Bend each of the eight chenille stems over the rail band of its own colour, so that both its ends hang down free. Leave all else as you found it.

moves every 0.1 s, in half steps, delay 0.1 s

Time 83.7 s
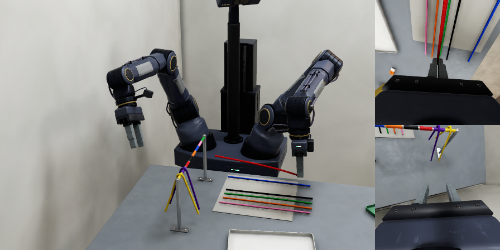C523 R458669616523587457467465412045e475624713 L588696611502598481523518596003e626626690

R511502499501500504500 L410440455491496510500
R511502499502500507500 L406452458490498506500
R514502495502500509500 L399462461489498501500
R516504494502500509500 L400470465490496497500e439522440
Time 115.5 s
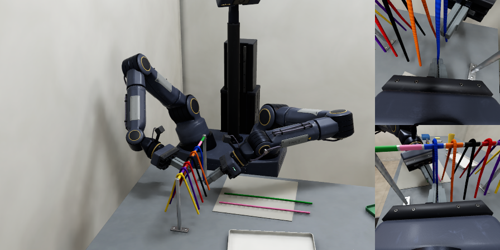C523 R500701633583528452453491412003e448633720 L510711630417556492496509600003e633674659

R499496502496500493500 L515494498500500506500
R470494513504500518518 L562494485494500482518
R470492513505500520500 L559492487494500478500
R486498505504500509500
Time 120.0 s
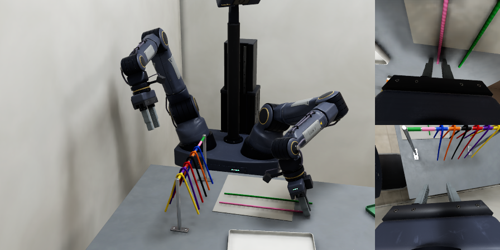C523 R469669654528591471468480407045e466612748 L593722595533594486527505596021e625655662

hold
hold
hold
hold
L495464509499500512500
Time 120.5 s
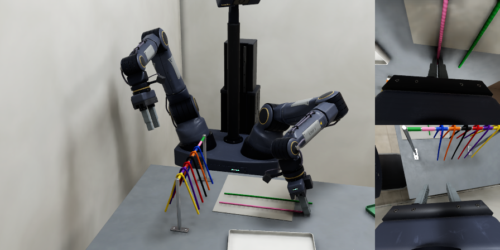C523 R469669654528591471468480407045e466612748 L593722595533594486527505596003e625655662

L491428518496500524500
L484404529495500528500e529456547
L476400537495498526500e525458546
R500500500 L466398543496498524500e517458546
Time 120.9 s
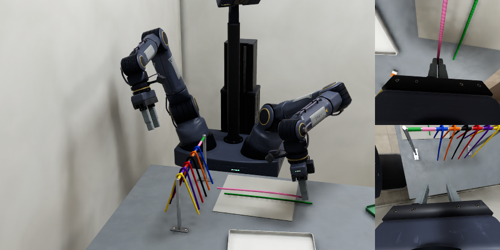C523 R469669654528591471468480407045e466612748 L591708599518597484525511596003e630649668

R502500501499500502500 L458398549494498523500e510456546
R506502500499500504500 L445412552493498519500e500460539
R511502499500500506500 L431422556493498512500e490460530
R513504497502500507500 L418442559494498507500e478464519
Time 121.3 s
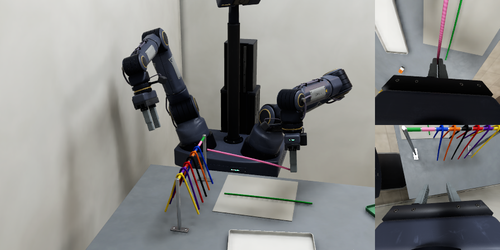C523 R470669654526592471469479407045e467612748 L581689609504598479522519596003e632640678

R518504496504500509500 L410456559493498502500e469468508
R520506495503500513500 L408472558494498498500e462476496
R525508492504500516500 L402480559493500496500e454480488
R531512492506500518500 L405494553493500494500e448488478
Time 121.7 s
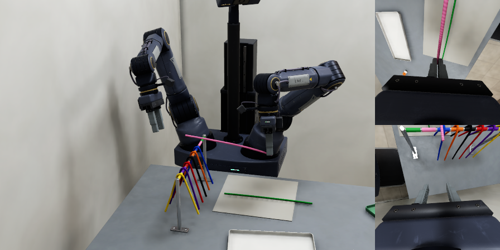C523 R473670652519594473470479407045e468612747 L562680621503597475520524595003e626633680

R536514489505500522500 L410504549493500494500e446494471
R543518487507500527500 L419518540493500494500e445502467
R545520485507500529460 L434524530495500495500e449506468
R532514490505500520460 L462520517
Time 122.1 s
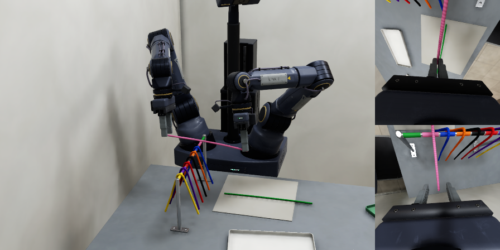C523 R481674649503597478474479406045e473611741 L545682630508595470521528594003e615631675

R515504498504500509460 L488510507
R504500501501500502461 L499502504500500500500
hold
hold
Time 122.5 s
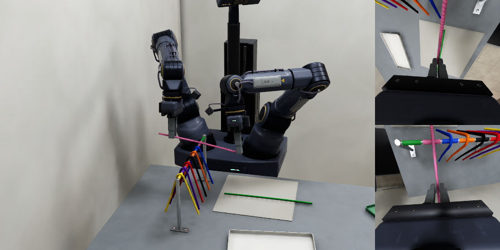C523 R484675648496598480475480405004e477612737 L541685632509595470521528594003e611632673

hold
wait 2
R499516502496500484500 L495518503503500513500
R499532502491500471500 L488538505507500527500
R501540502489500462500 L484546506509500536500
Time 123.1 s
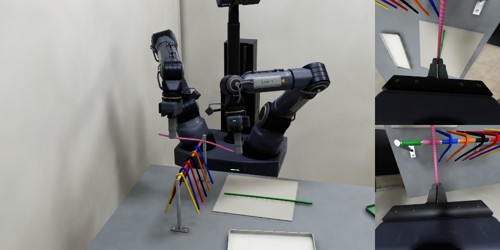C523 R484677648500598479475480405003e476612738 L541686632506595470521528594003e612632673

R506538502487500461500 L481542507509500536500e547532494
R508538500488500460500 L480542507509500536500
R511536499488500460500 L475540508511500536500
R515534498489500462500 L473536509510500534500
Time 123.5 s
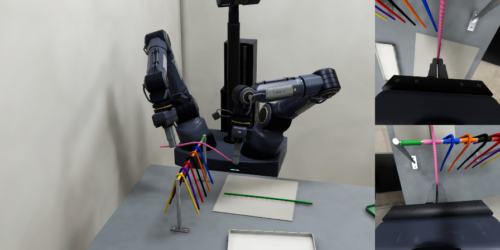C523 R485685648526592471469480407003e469613741 L537695633482596477514526596003e622638672

R519534497489500462500 L470534511510500534500
R522532495489500462500 L470532511510500534500e535550485
R522530495487500461500 L468530512509500536500
R526526495487500461500 L464526511509500536500
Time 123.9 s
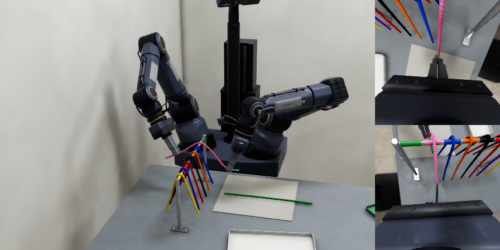C523 R489692647549579465464482409003e463615740 L531703635460590484508521597003e629646670

R526522495489500462500 L461522513510500534500
R529520493489500462500 L461520513510502534500
R531518494488500460500 L461518513509500536500e522568481
R533514494487500461500 L461514514509500536500e516572479
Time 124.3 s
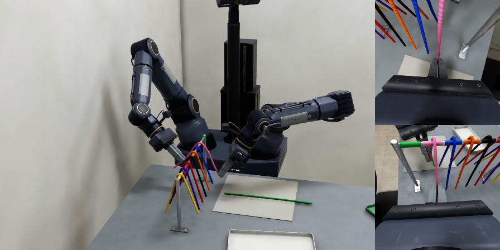C523 R494698645569560459459485410003e456620735 L524708637439578490504515599003e634657666

R533512494489500462500 L459510514509500536500e511572480
R533508492489500462500 L457506513510500534500e507568481
R533504492489500462500 L459504514510500534500e506566485
R535502493487500461500 L459500514509500536500e502572486
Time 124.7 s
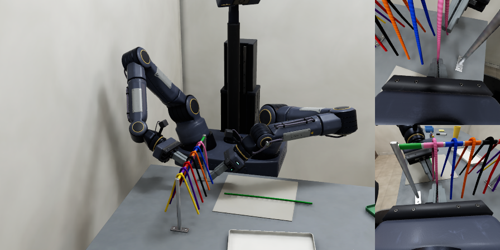C523 R501701643582536455455490411003e447628729 L515711639421562495501508600003e637671662

R529498493490500466500 L468498512506500531500e501568490
R498496501498500491500 L515496498501500504500e517528507
R470494513504500518518 L562494485495500480518e532478527
R470494513505500522500 L559492487494500478500e523470523
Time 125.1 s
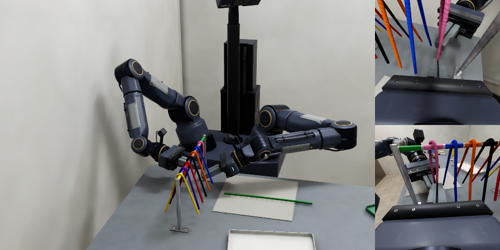C523 R505701642587516453454494412003e442636723 L510711641412547498500504600003e638683661

L524498496e506488508
hold
hold
hold
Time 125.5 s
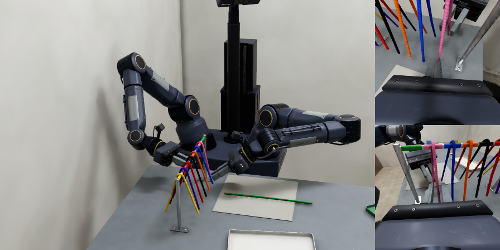C523 R502701643585525454454492411021e444632727 L518710638417555496500506600020e642679664

hold
hold
hold
R480492513504500509500 L529490499498502485500
